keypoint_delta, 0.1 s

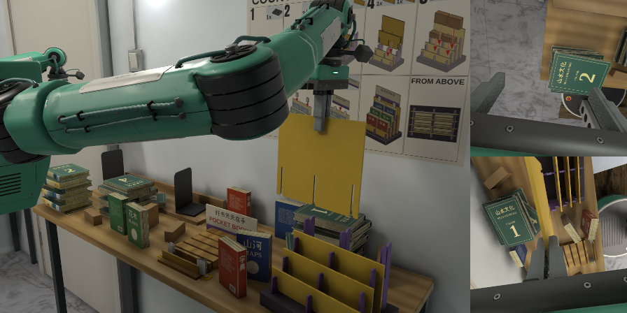R 177 125 788, -2 100 0, -72 -2 -69, 3. L -637 186 1415, 1 100 1, 73 0 -69, 110. Base. Camera 1283, 0 24 97, 100 1 0

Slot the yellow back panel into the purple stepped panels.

R532500463498499496504499502 L500500500 B500500500
